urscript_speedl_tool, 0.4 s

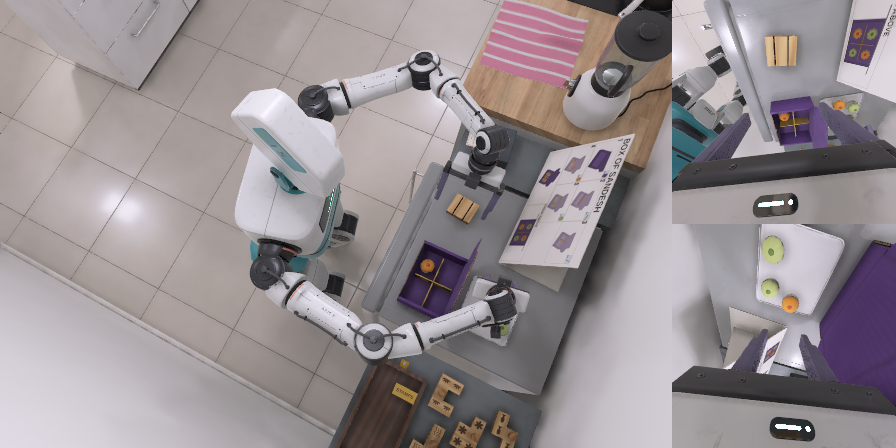R 335 1390 239, 24 90 37, -93 11 34, 59. L 235 1337 454, -16 94 -30, 89 1 -46, 128. Base. Camera 2388, -9 95 29, 100 9 0

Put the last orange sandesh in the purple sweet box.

speedl(in_tool([0.060, 0.002, 0.132, -0.16, -0.05, -0.46]), a=5) # right
rq_move(137) # right
speedl(in_tool([0.000, 0.000, 0.000, 0.00, 0.00, 0.00]), a=5) # left
rq_move(0) # left
set_base([0.000, 0.000, 0.000])
